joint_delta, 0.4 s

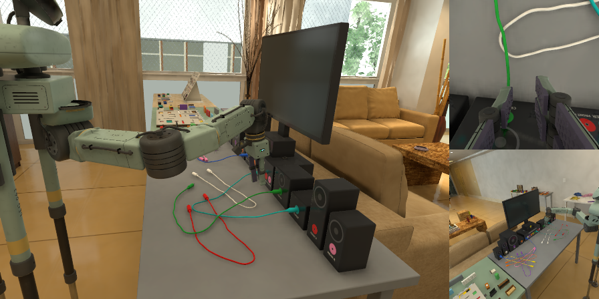R joints 49 94 -81 92 88 -90 36, 815 -28 93, 18 2 -98, -12 99 -1, 26. Torso joints 586. Base. Camera 477 -856 487, 23 92 -32, 97 -23 4

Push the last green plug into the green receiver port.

R533499523684564471451500 T497
